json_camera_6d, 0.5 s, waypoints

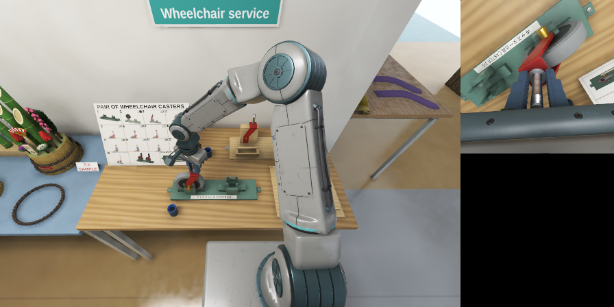R -139 60 773, 0 63 78, -87 -39 31, 22. Base. Head 0 51. Camera 799, 0 -63 -78
{"arm": {"position": [-0.139, 0.060, 0.773], "rotation": [-0.497, 0.674, -0.547, -0.868, -0.387, 0.313], "gripper": 0.022}, "base": [0.000, 0.000, 0.000], "head": [0.000, 0.890]}

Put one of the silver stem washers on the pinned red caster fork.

{"arm": {"position": [-0.140, 0.062, 0.775], "rotation": [-0.498, 0.674, -0.546, -0.867, -0.388, 0.312], "gripper": 0.038}, "base": [0.000, 0.000, 0.000], "head": [0.000, 0.890]}
